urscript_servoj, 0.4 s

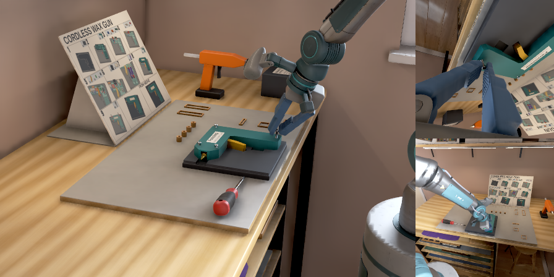R joints 34 5 136 12 13 33, 410 -246 74, 39 -21 -89, 91 23 34, 7. Torso joints 116. Base. Camera 201 1349 628, 22 -91 -35, -97 -25 5
servoj([0.6003, 0.0844, 2.3778, 0.2075, 0.2199, 0.5823])
rq_move(235)
set_torso([0.116])
set_base([0.000, 0.000, 0.0000])

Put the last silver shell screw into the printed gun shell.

servoj([0.6014, 0.0902, 2.3774, 0.2150, 0.2154, 0.5734])
rq_move(254)
set_base([0.000, 0.000, 0.0001])
